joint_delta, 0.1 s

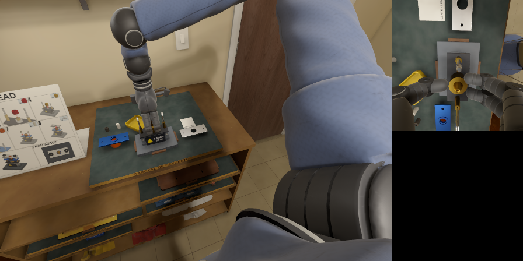R joints 123 40 -120 123 -70 16 8, 640 -200 114, 0 0 -100, -95 31 0, 30, tips 0 -29 158, 15 21 160, -15 27 161. Torso joints 629. Base. Camera 124 -54 587, 58 -41 -70, -57 -82 0

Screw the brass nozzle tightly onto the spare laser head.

R516500511497487523497507t500498500i500509500m500502499
